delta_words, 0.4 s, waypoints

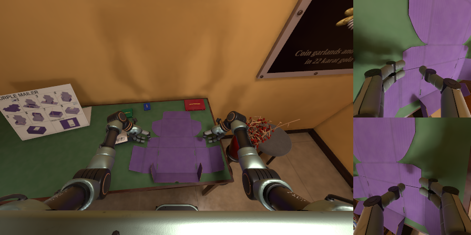R 193 757 403, -46 89 0, 89 46 0, 28, tips 0 -23 145, 12 22 147, -12 22 147. L -192 756 403, 46 89 0, 89 -46 0, 28, tips 0 23 145, 12 -22 146, -12 -22 146. Base. Head 0 53. Camera 817, 0 80 60, 100 0 0

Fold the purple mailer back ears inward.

R left 9 down 37 away 2 tipright 1 open 1t500500500i500500499m500499500 L right 9 down 37 away 1 tipleft 2 open 1i500500500m500500501
